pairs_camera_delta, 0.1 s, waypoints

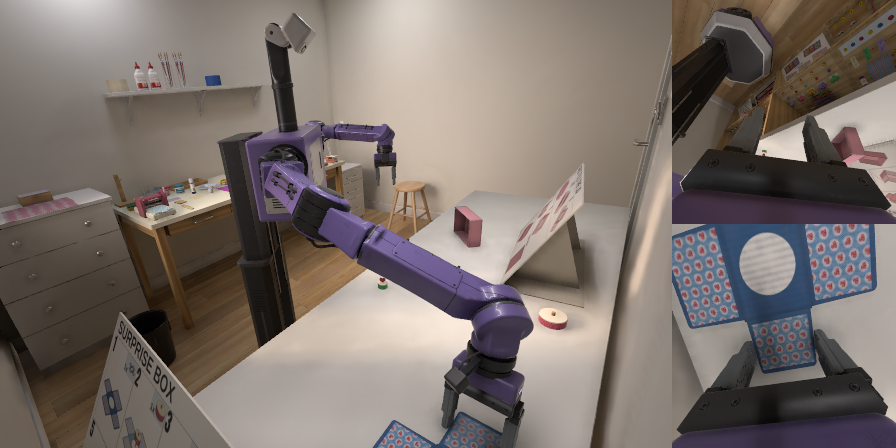R 226 340 542, -8 98 19, -74 -19 65, 81. L 217 -181 1446, 4 100 -5, 99 -4 -13, 56. Camera 552, -9 -92 -37

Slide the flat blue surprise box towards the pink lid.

R: position x=-30 y=-12 z=+27 rotation rx=-0.2 ry=+0.5 rz=+0.0 grip=-6 | L: position x=+0 y=+0 z=+0
